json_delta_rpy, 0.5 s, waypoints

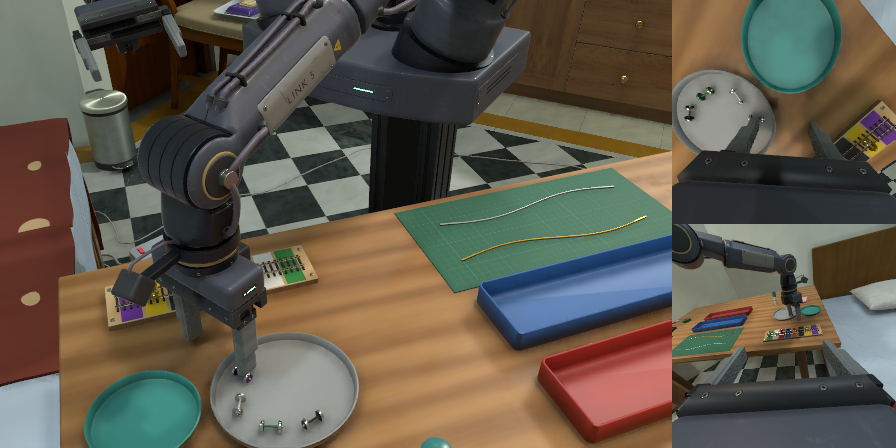R 447 -149 190, 47 83 -28, 84 -52 -13, 110. L 685 182 23, 0 0 -100, -8 -100 0, 70. Camera 1018 539 523, -68 -43 -59, -54 84 0

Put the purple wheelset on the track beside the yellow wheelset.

{"right": {"position": {"x": 0.0, "y": -0.1, "z": -0.1}, "rotation": {"roll": 0.0, "pitch": -0.1, "yaw": 0.0}}, "left": {"position": {"x": -8.9, "y": 1.2, "z": -0.8}, "rotation": {"roll": 0.0, "pitch": 0.1, "yaw": 0.0}}}
